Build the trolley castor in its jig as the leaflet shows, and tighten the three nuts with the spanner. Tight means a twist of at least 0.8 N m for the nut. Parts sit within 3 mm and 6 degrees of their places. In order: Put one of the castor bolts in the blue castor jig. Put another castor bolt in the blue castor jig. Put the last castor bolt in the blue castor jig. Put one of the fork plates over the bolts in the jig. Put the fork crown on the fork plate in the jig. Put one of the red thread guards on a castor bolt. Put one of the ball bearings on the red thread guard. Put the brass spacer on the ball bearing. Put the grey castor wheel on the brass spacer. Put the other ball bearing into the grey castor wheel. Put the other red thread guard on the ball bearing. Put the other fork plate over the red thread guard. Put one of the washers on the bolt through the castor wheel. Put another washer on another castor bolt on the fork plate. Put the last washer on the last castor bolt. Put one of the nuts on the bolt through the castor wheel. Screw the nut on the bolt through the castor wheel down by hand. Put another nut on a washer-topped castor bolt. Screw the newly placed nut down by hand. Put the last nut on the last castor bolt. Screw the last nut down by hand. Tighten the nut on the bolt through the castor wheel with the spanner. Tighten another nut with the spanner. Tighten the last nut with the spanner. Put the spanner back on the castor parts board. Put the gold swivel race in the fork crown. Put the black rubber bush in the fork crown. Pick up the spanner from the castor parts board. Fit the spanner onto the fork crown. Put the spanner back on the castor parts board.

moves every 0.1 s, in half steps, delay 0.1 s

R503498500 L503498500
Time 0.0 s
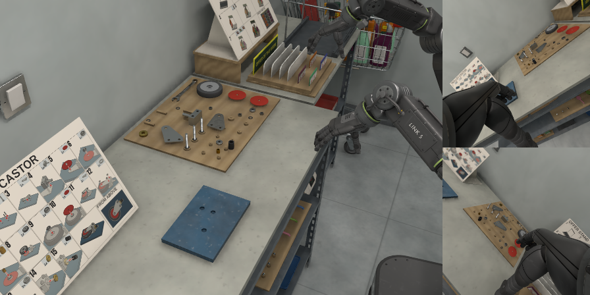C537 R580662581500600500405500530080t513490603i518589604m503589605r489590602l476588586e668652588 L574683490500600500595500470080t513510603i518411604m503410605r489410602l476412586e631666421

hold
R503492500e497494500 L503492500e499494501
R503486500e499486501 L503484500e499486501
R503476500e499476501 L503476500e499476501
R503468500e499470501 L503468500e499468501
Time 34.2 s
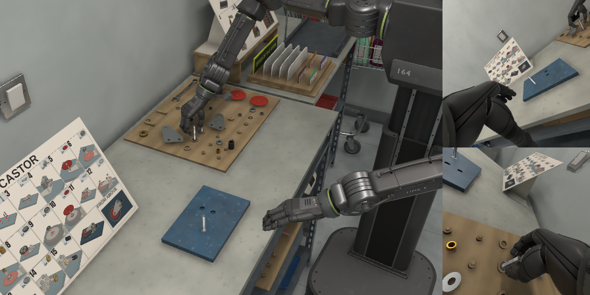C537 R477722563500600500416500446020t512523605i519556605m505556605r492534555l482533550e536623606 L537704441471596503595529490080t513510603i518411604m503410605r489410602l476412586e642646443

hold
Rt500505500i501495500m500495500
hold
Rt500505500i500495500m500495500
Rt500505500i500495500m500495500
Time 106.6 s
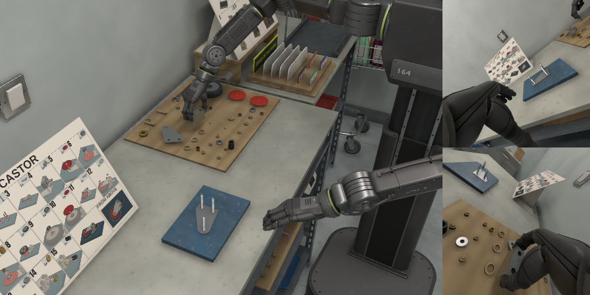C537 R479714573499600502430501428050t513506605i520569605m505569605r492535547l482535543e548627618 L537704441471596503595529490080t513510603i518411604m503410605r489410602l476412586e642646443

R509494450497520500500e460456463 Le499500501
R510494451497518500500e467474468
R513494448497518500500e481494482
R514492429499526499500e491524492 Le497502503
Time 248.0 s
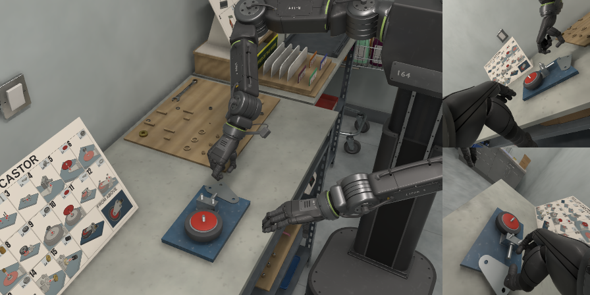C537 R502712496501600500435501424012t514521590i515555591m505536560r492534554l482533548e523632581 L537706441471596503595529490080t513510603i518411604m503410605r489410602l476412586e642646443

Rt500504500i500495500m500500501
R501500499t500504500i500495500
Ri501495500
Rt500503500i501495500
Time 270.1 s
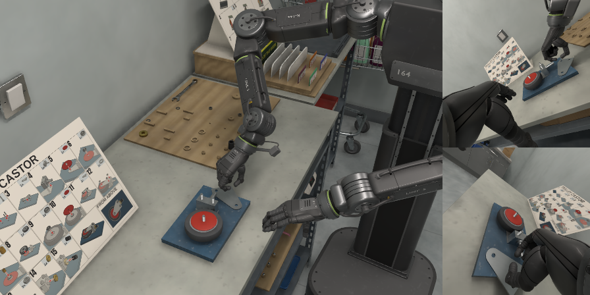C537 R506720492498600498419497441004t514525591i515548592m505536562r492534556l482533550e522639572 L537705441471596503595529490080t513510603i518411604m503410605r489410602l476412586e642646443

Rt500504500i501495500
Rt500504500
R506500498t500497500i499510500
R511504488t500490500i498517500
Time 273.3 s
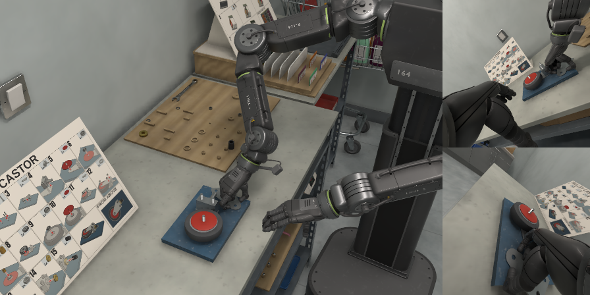C537 R508731486500600500419500441019t513517591i514561591m505536562r492534556l482533550e523646564 L537705441471596503595529490080t513510603i518411604m503410605r489410602l476412586e642646443

Ri500497499m500500498r500500497l500500498
Rt501504499i501495499m500500497
Rt501505499i501494499m500500497r500500498l501500498
Rt500505499i501493499m500500497r500500498l501500498
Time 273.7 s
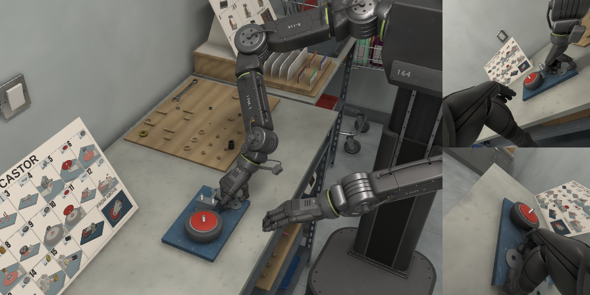C537 R508731486500600500419500441019t513516590i514560591m505536560r492534553l482533548e523646564 L537705441471596503595529490080t513510603i518411604m503410605r489410602l476412586e642646443

Rt500506498i501492498m500500497r500500498
Rr500500498l500500498
hold
Rt500508498i501490497m500500498r500500498l500500498
hold
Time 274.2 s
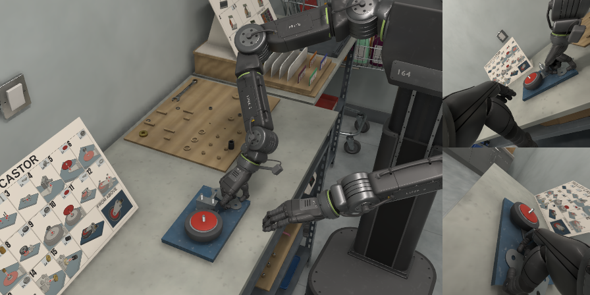C537 R508731486500600500419500441019t514516591i514560591m505536556r492534550l482533545e523646564 L537705441471596503595529490080t513510603i518411604m503410605r489410602l476412586e642646443

hold
R503498503m500501498r500501498l500501499
R504496502
R507494502
R510494502t500507497i501492497r500501499l500501499
R514496504500496500500t500504498i501495498
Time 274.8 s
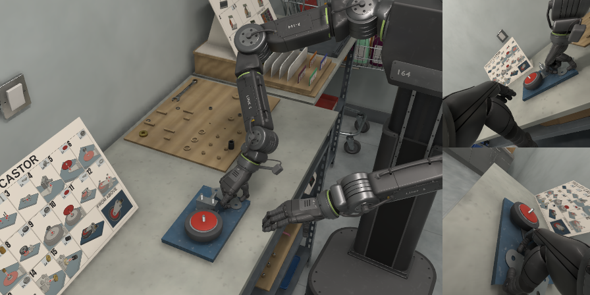C537 R508731486500600500419500441020t514516591i514560592m505537553r492535548l482534544e523646564 L537705441471596503595529490080t513510603i518411604m503410605r489410602l476412586e642646443

R517498504500490500500t500503498
R518498505500480500500m500500501r500501501l500500501
R518498505500470500500
R517498507500462500500
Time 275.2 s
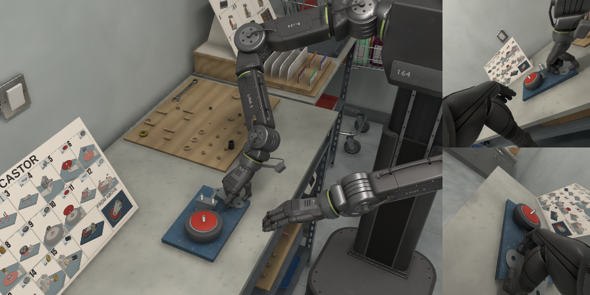C537 R511731487500600500422500437019t514517591i514560592m505537553r492535547l482535543e523646565 L537705441471596503595529490080t513510603i518411604m503410605r489410602l476412586e642646443

R517498507499460501500
R518498505499460501500
R518498505500460500500
R517498504500460500500e496482504
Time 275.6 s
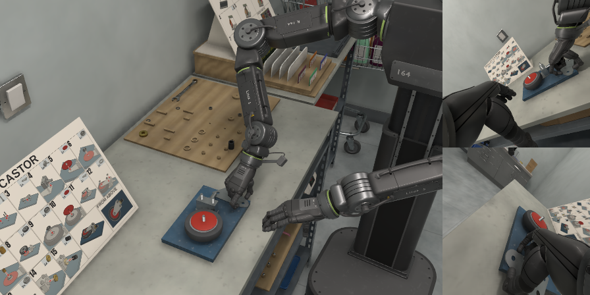C537 R513731488499600500439500421019t514517591i514560592m505537554r492536548l482535544e522644568 L537705441471596503595529490080t513510603i518411604m503410605r489410602l476412586e642646443

R517498504500460500500m500500501
R517496504500460500500
R518498505500460500500t499504499
R518498505500460500500t499503499
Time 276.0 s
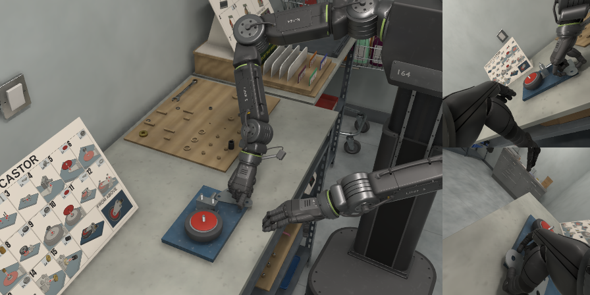C537 R516731488499600500460500408019t514517591i514560592m505537554r492536548l482535544e522641569 L537705441471596503595529490080t513510603i518411604m503410605r489410602l476412586e642646443

R519498507500460500500
R519498507501460499500
R521500506501460499500
R520498504499460499500
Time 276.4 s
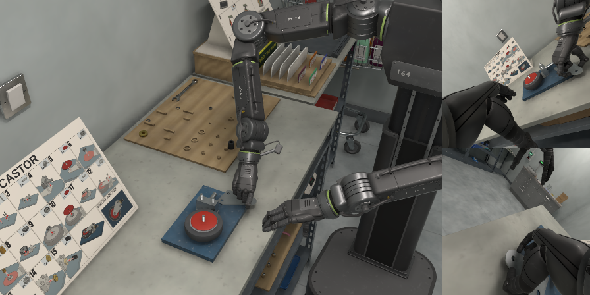C537 R519731489500600500484500401019t513517591i514560592m505537555r492536548l482535544e521638569 L537705441471596503595529490080t513510603i518411604m503410605r489410602l476412586e642646443

R518498503500460500500i501494498m500500499
R511498501499466501500i501495499
R507496502500472503500i501494498e494452433
R508496503500476500500t500505498r499500499
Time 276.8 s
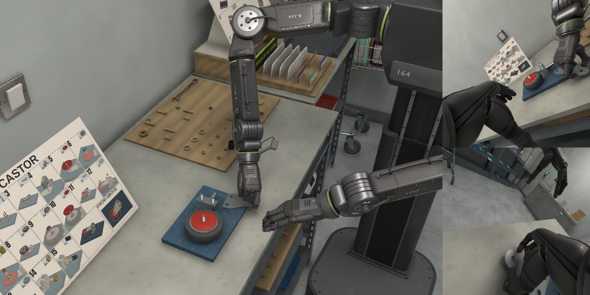C537 R522731489500600499508499400019t513517591i514560592m505537554r492536548l482535544e519630561 L537705441471596503595529490080t513510603i518411604m503410605r489410602l476412586e642646443

R514498507501474499500t500504499m500500499l500500499e500490479 Le497502503
R518500508503468500500t500503499i501495498e501502492
R516500510503466500500m500500501l501500500
R514494507503470500500r500500501
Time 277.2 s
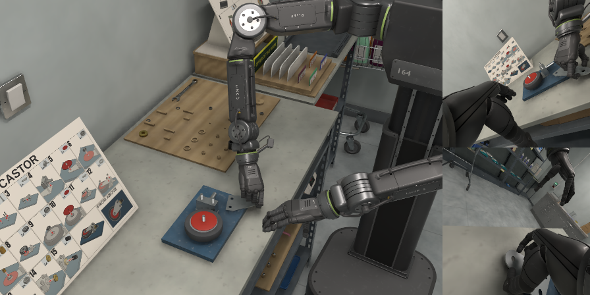C537 R523731490500600499524499403019t513517591i514560592m505537553r491536548l481535543e519627555 L537706441471596503595529489080t513510603i518411604m503410605r489410602l476412586e642646443

R510498502501480501500i500495498
R507500502501488501500
R504502502t500504498m500500499
Rr500500499
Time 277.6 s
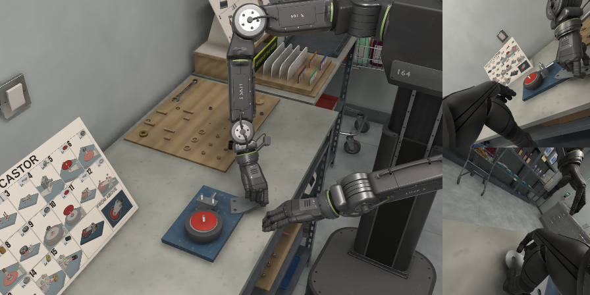C537 R524731491500600500538500407019t513517591i514560591m505537554r491536548l482535544e519627555 L537705441471596503595529490080t513510603i518411604m503410605r489410602l476412586e642646443

Rt500503499i501496499
Rm500500501
Rr500500501
hold
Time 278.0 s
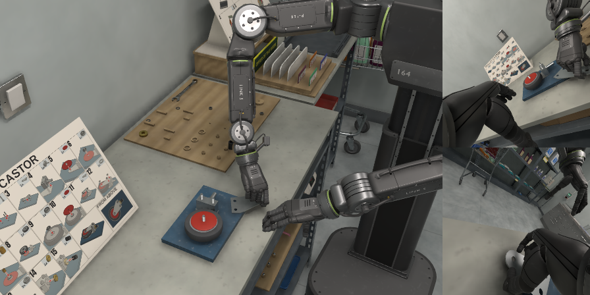C537 R524731491500600500539501408019t514517591i514560591m505537554r491536548l482535544e519627554 L537705441471596503595529490080t513510603i518411604m503410605r489410602l476412586e642646443

Rt500501499i500498499r500499500
Rt500500499i499500500m500500499r500500499
Rt500499500i500501500
Rt500498500i500502500
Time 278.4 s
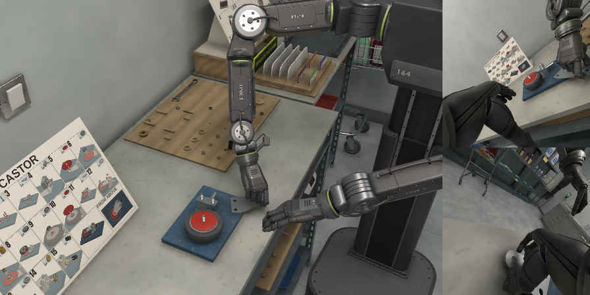C537 R524731491500600500539501408019t514517591i514560591m505537554r491535548l482535544e519627554 L537705441471596503595529490080t513510603i518411604m503410605r489410602l476412586e642646443

Rt499497501i500503500
Rt500496500i500503500
Rt498495500i499506500m500499504r500499503l500499503
Rt499496500m500499506
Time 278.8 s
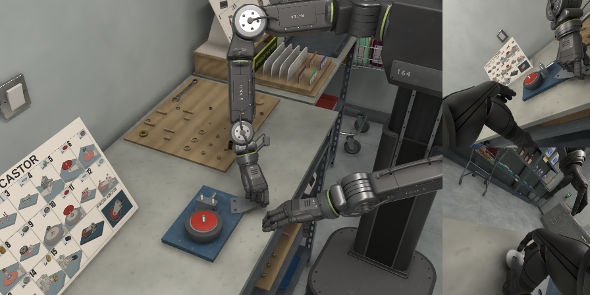C537 R524731491500600500539501408024t513514591i514563592m505537554r491536548l482535544e519627554 L537705441471596503595529490080t513510603i518411604m503410605r489410602l476412586e642646443

Rt500498500i499504500m500499506
Rm500500504r500500502l500500501
Rm500500503l500500501
Rr500500502l500500501
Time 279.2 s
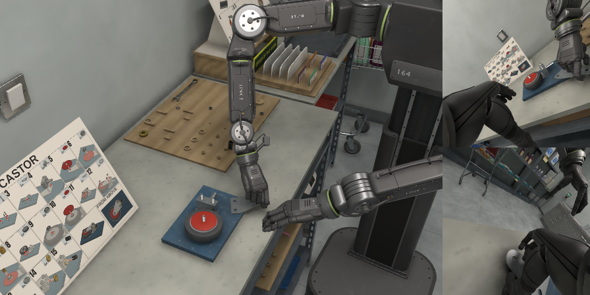C537 R524731491500600500539501408030t513510591i513569592m505536561r492535552l482534547e519627554 L537705441471596503595529490080t513510603i518411604m503410605r489410602l476412586e642646443

Rl500500501
Rr500500502l500500501
Rl500500501
Rl500500501
R503492500500502500500r500500501
R503484500l501500501
R496476498499504499500r500499501e499494511
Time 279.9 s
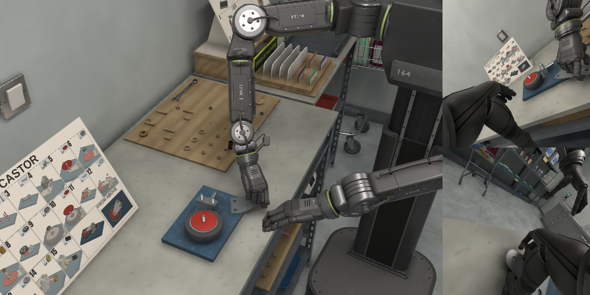C537 R524731491500600500538501408030t513510591i513569592m505536562r492535554l481534549e519627554 L537705441471596503595529490080t513510603i518411604m503410605r489410602l476412586e642646443

R488472495500506500500e499492511
R479472492500508500500l500499501
R472472490
R472478490500506500500
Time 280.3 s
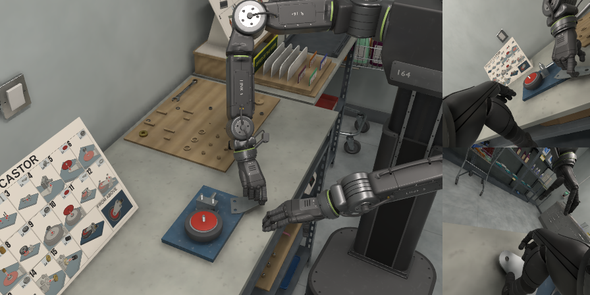C537 R522727490500600500535500406030t513510591i513569592m505536562r492534555l482533550e519625556 L537705441471596503595529490080t513510603i518411604m503410605r489410602l476412586e642646443

R475482490500506500500
R483486493
hold
hold
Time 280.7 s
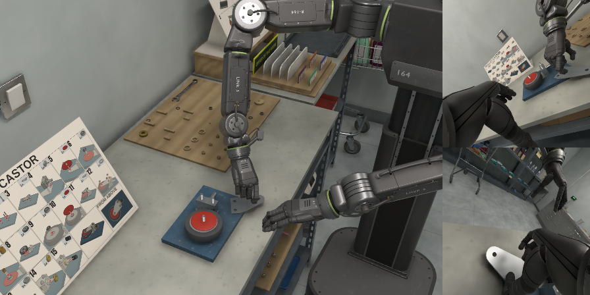C537 R517724488500600500532500405030t513510591i513569592m505536562r492534555l482533550e519623556 L537705441471596503595529490080t513510603i518411604m503410605r489410602l476412586e642646443

R501498501
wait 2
Rt500500501i500501502m500500501
Rt501497506i501505508m499501510
Rt502490511i502513512m499512528
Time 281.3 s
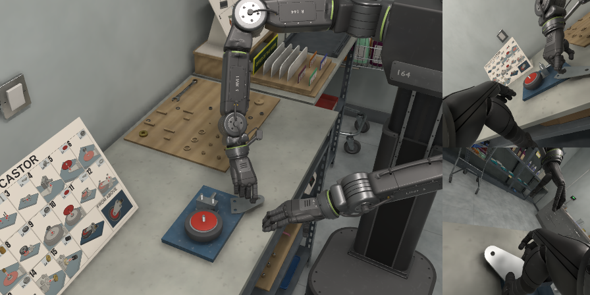C537 R517723488500600500532500405030t513510592i513570593m505536563r492534555l482533550e519623556 L537705441471596503595529490080t513510603i518411604m503410605r489410602l476412586e642646443

Rt499483511i504517509m499537539
Rt499485506i506513504m501548530
Rt500491501i504503501m501536512
Rt500496499i503501500m501521501
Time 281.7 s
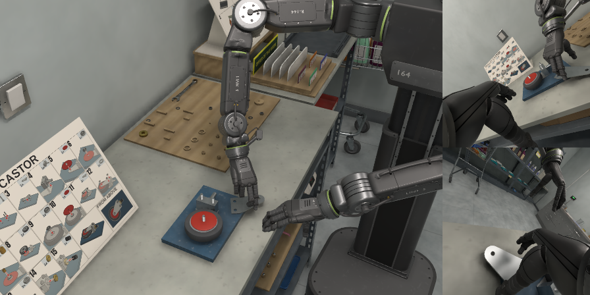C537 R517723488500600500532500405078t513492604i518589604m505576605r492534555l482533550e519623556 L537705441471596503595529490080t513510603i518411604m503410605r489410602l476412586e642646443

hold
hold
hold
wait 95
R503504500499496501500t500509501i500493501m500495500
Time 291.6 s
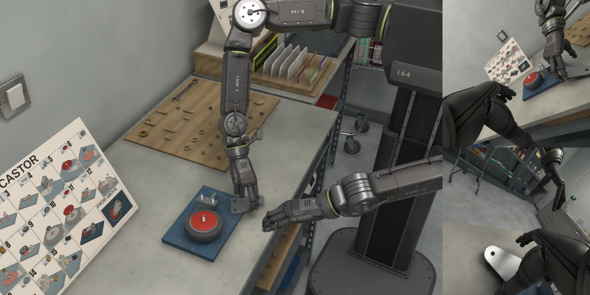C537 R517723488500600500532500405080t513490603i520589604m505589605r492534555l482533550e519623556 L537705441471596503595529490080t513510603i518411604m503410605r489410602l476412586e642646443

R503510500499494501500t500510501i500492501m500490500
R503516500500490500500i500493501m500488500e501528499
R503516500500490500500t499505500i500494500m500494500
R503516500t500504500i500498500m500499500
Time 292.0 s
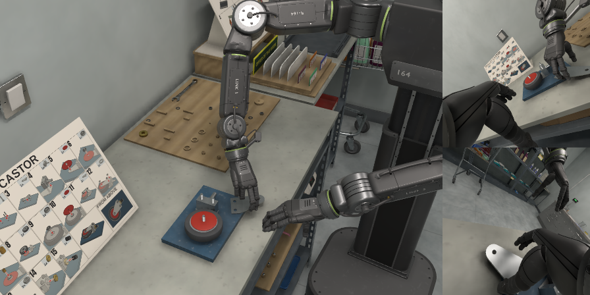C537 R517726488500600500536500407067t513499604i520581605m505578605r492534555l482533550e519625556 L537705441471596503595529490080t513510603i518411604m503410605r489410602l476412586e642646443

R503514500t500513500i500495500m500496500r500500499l501500499
R503512500t500501500i500499500m500499500r500500501l501500500e501524501
R503510500i500499500m500499500r500500501e501520501
hold
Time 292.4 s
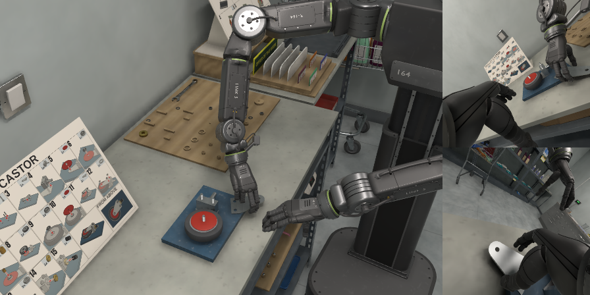C537 R517728487500600500538500407058t513506604i520576605m505576605r492534556l482533550e519629556 L537705441471596503595529490080t513510603i518411604m503410605r489410602l476412586e642646443

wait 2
Rt500504500i500498500m500497500
Rt500506500i500495500m500495500r500500499
Rt500506500m500495500
Rt500505500i500495500m500495500
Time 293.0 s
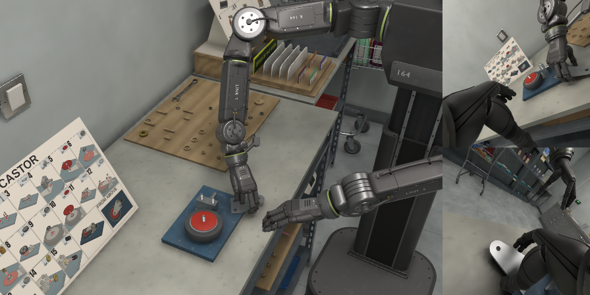C537 R517729488500600500538500407053t513507604i520573605m505573605r492534556l483533550e519630556 L537705441471596503595529490080t513510603i518411604m503410605r489410602l476412586e642646443

Rt500505500i500495500m500495500
Rt500505500i500495500m500495500
Rt500499500i500495500m500501500
Rt500499500i500495500m500501500
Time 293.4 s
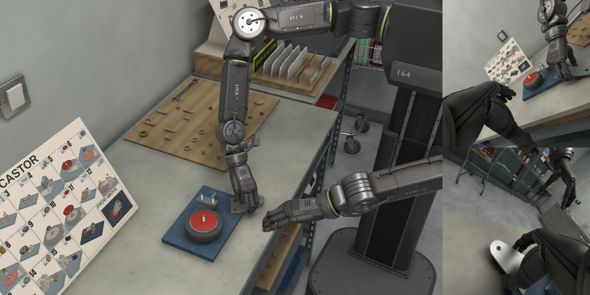C537 R517729488500600500538500407046t513510604i520567605m505569605r492534555l483533550e519630556 L537705441471596503595529490080t513510603i518411604m503410605r489410602l476412586e642646443

Rt500502500i500499500m500499500
Rt500508500i500499500m500496500r500500499l500500499
Rt501510499i500498499m500495499r500500497l500500498
hold
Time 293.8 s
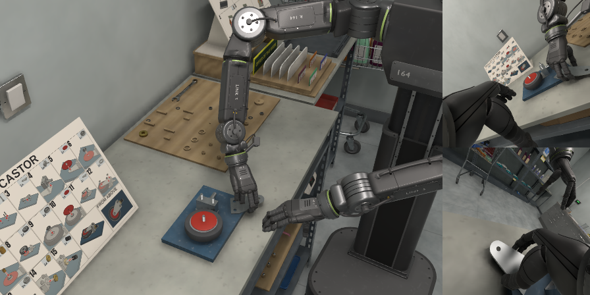C537 R517729488500600500538500407045t513510604i520566606m505569605r492534555l482533550e519630556 L537705441471596503595529490080t513510603i518411604m503410605r489410602l476412586e642646443

Ri500496499m500495499l501500498
R503496500t500508500r500500498l501500498
R503492500r500500498
R503488500i499496500r500500498l500500498
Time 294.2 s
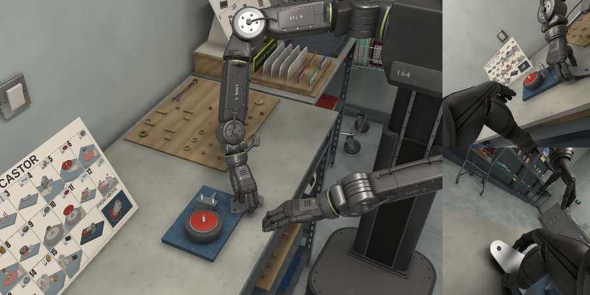C537 R517729487500600500538500407044t513510604i520566605m505569605r492534552l483533547e519630556 L537705441471596503595529490080t513510603i518411604m503410605r489410602l476412586e642646443

R503486503e500500506
R503484503e501498513
R503482503i500497500r500501498l500501499e499500508
hold
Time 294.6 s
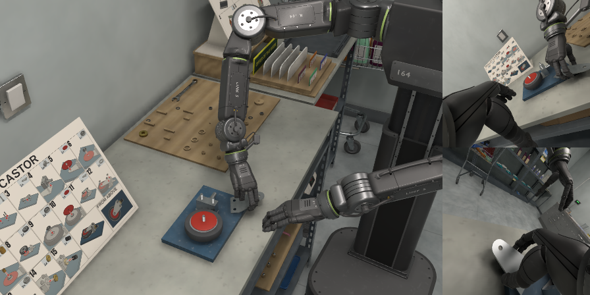C537 R517727488500600500538500407044t513511605i520565605m505569605r492533550l482533545e519629558 L537705441471596503595529490080t513510603i518411604m503410605r489410602l476412586e642646443

hold
Rt500506499i500495500m500496500r500501499l500501499
Ri500494500
Rt500506499
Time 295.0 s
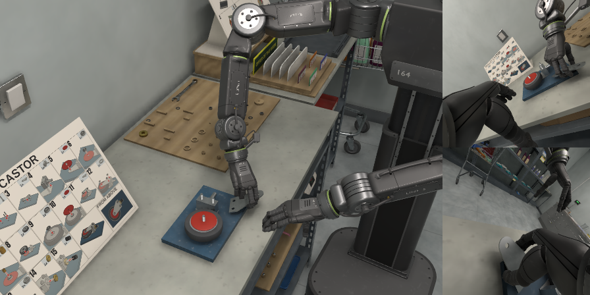C537 R517726488500600500538500407035t513516604i520563605m505564605r492535548l482534544e519629559 L537705441471596503595529490080t513510603i518411604m503410605r489410602l476412586e642646443

R504496502t500507499i499495499m500497500
Rt500508499
hold
hold
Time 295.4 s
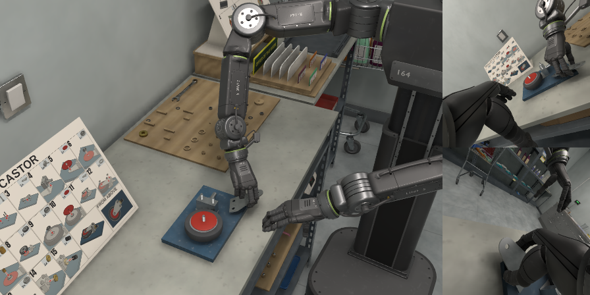C537 R517726488500600500538500407032t512516604i519561605m505561605r492535548l482534544e519629559 L537705441471596503595529490080t513510603i518411604m503410605r489410602l476412586e642646443

R503500500
R503502500
R503504500t502508499i500496500e501516501
R503506500t501506499
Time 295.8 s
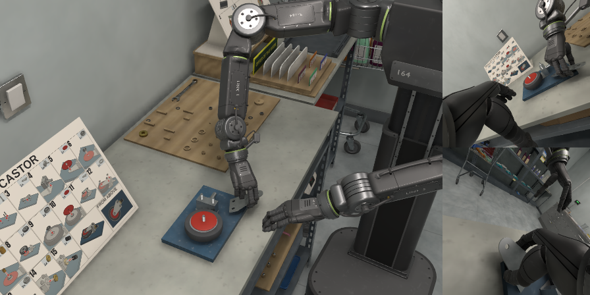C537 R517726488500600500538500407032t512516604i519561605m505561605r492535548l482534544e519629559 L537705441471596503595529490080t513510603i518411604m503410605r489410602l476412586e642646443

Rt500502500i500499500
R501502501t500499500i499500500m500501500
Rt500498500i500501500m500502500
Rt500498500i500502500m500503500
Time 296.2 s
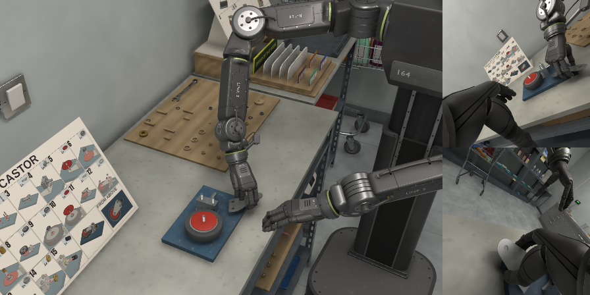C537 R517727488500600500538500407033t512516605i519562605m505561605r492535548l482534544e519631559 L537705441471596503595529490080t513510603i518411604m503410605r489410602l476412586e642646443

Rt500498500i500503500m500503500
Rt500498500
hold
Rt500498500i500501500m500502500
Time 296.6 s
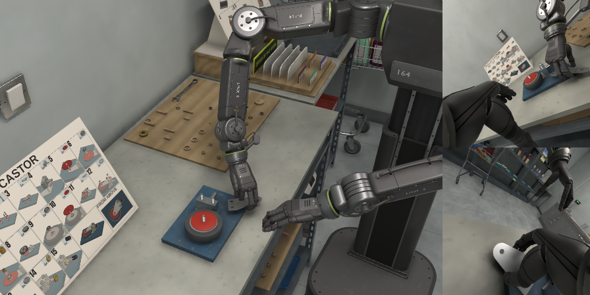C537 R517727488500600500538500407039t512513605i519565605m505564605r492535548l482534544e519631559 L537705441471596503595529490080t513510603i518411604m503410605r489410602l476412586e642646443

R504498502t500497500i500503500m500504500r500499502l500500501
Rt501497500m500505500r500498503
R504500502m500504500r500499505l500499504
Rt501498500i500503500m500503500
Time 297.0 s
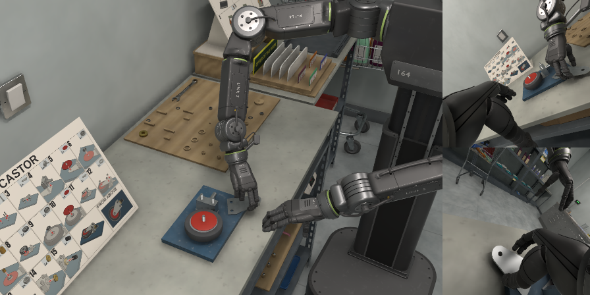C537 R517727488500600500538500407045t512510605i519567605m505569605r492533551l482534545e519631559 L537705441471596503595529490080t513510603i518411604m503410605r489410602l476412586e642646443

Rt500496500i500505500m500504500
R501498499m500502500r500500502l501499502
Rl501499502
R503498500t500497500i500503500m500502500
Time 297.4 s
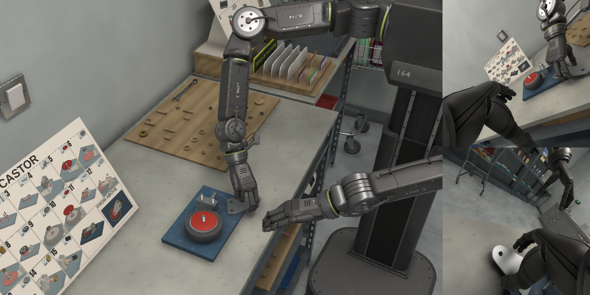C537 R517728488500600500538500407053t512507605i519572605m505572605r492533554l482533549e519631559 L537705441471596503595529490080t513510603i518411604m503410605r489410602l476412586e642646443

Rt500495500i500505500m500505500l500500501
hold
hold
Rr500500501
hold
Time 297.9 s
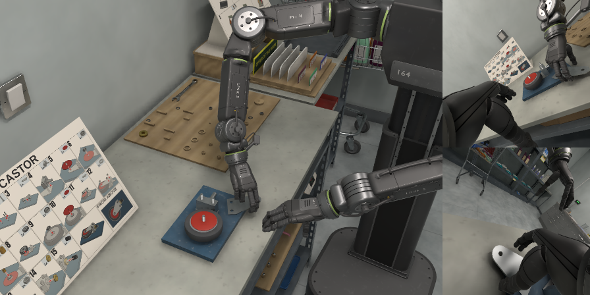C537 R517728488500600500538500407063t512502605i520577605m505577605r492533556l482533550e519631559 L537705441471596503595529490080t513510603i518411604m503410605r489410602l476412586e642646443

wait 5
R503498503500498500500t500501500i500499500m500499500
R500498506t500506500i500497500m500496500r500501498l500500499
R500500506t500501500i500499500m500499500r499500500l500501500
R500502503t500505500i500497500m500497500r500500499l500500499
Rt500499500i501500500m500501500r500500501l500500501
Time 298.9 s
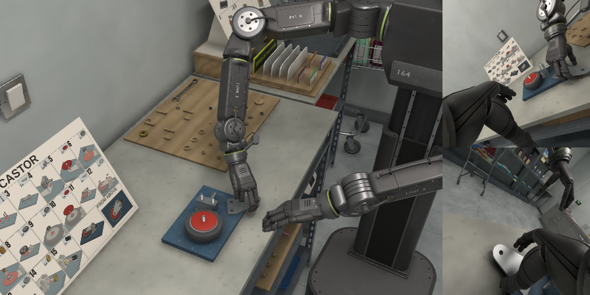C537 R517728488500600500539500408057t512505605i519575605m505575605r492534555l482533550e519632559 L537705441471596503595529490080t513510603i518411604m503410605r489410602l476412586e642646443

R503500500
Ri500501500m500501500
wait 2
Rt500504500i500495500m500495500
hold
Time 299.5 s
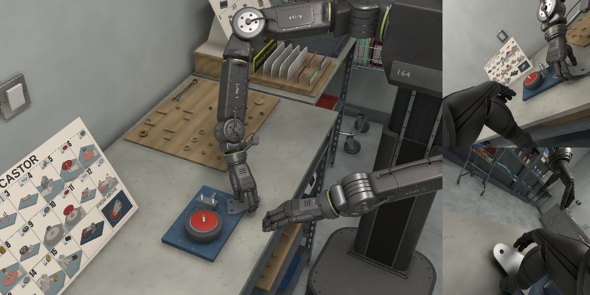C537 R516728488500600500538500408058t512504605i520575605m505575605r492534556l482533550e519632559 L537705441471596503595529490080t513510603i518411604m503410605r489410602l476412586e642646443

Rt500504500i500495500m500495500
Rt500504500i500495500m500495500
Rt500504500i500495500m500495500
Rt500504500i500495500m500495500
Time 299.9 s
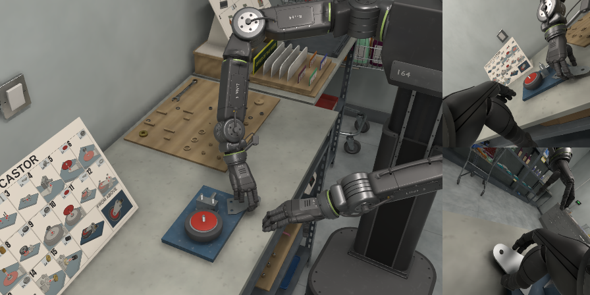C537 R516728488500600500538500408046t512509605i520568605m505569605r492534556l482533550e519632559 L537705441471596503595529490080t513510603i518411604m503410605r489410602l476412586e642646443

Rt500504500i500495500m500500501
Rt500499500i500495500m500501500
Rt500501500i500499500m500499500
Rt500506499i500498499m500496499r500500499l500500499
Rt501511499i500497499m500494499r500500497l501500498
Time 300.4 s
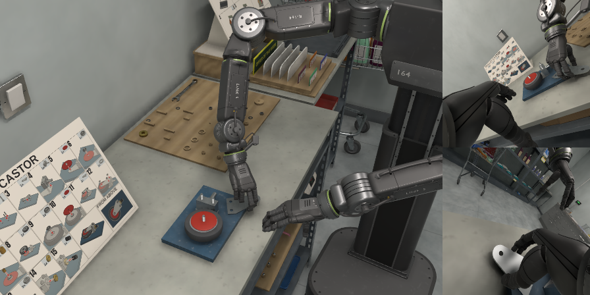C537 R516728488500600500538500408043t512510605i520563606m505568605r492534556l482533550e519632559 L537705441471596503595529490080t513510603i518411604m503410605r489410602l476412586e642646443

Rm500495499
Ri499495500m500494499r500500497l501500498
Rl500500498
Rr500500498l500500498
R503496500t500510499r500500498l500500498
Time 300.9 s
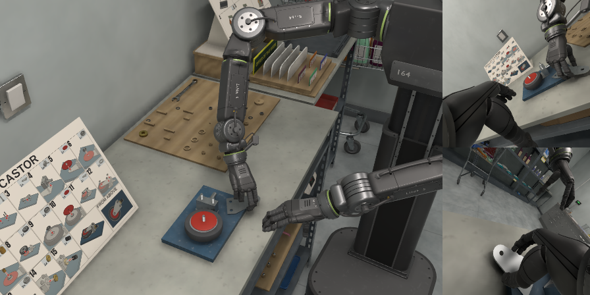C537 R516728488500600500538500408040t513512605i520563605m506566605r492534552l482533547e519632559 L537705441471596503595529490080t513510603i518411604m503410605r489410602l476412586e642646443

R504494502
R508492503r500500498l500500498
R511490504
R512490505e501500510
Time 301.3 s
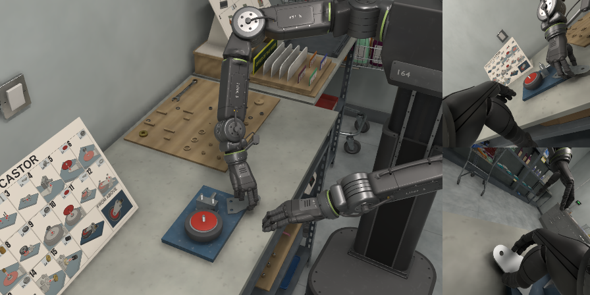C537 R517728488500600500539500408040t513512605i520563606m506566605r492534550l482533545e519632560 L537705441471596503595529490080t513510603i518411604m503410605r489410602l476412586e642646443

R514492507r500501498l500501499
R514496507t500509499i500495499m500495499
R511500506i500496499m500496499l500501499
Rr499501499l500501499
